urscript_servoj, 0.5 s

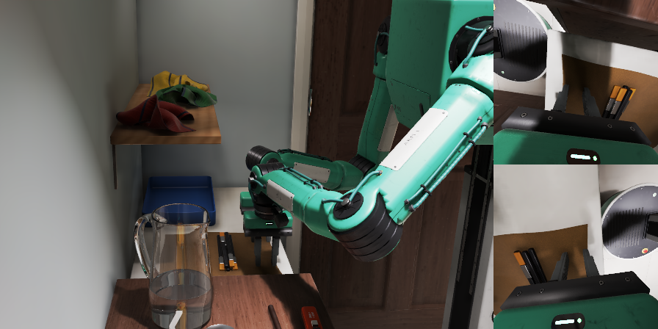R joints 6 5 -24 104 7 -107 -64, 456 -123 13, 0 -1 -100, -100 0 0, 29. L joints 46 19 -82 96 47 -86 -15, 460 10 13, 1 0 -100, 100 1 1, 28. Torso joints 727. Base. Camera 639 1175 618, -10 -95 -30, -99 10 2
servoj([0.1040, 0.0922, -0.4266, 1.8185, 0.1258, -1.8729, -1.1176]) # right
rq_move(188) # right
servoj([0.7975, 0.3355, -1.4365, 1.6720, 0.8277, -1.4992, -0.2539]) # left
rq_move(191) # left
set_torso([0.727])
set_base([0.000, 0.000, 0.0000])

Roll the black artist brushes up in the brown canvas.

servoj([0.1060, 0.0920, -0.4266, 1.8074, 0.1275, -1.8654, -1.1186]) # right
rq_move(202) # right
servoj([0.7951, 0.3336, -1.4377, 1.6638, 0.8266, -1.4935, -0.2580]) # left
rq_move(198) # left
set_base([0.000, 0.000, -0.0003])
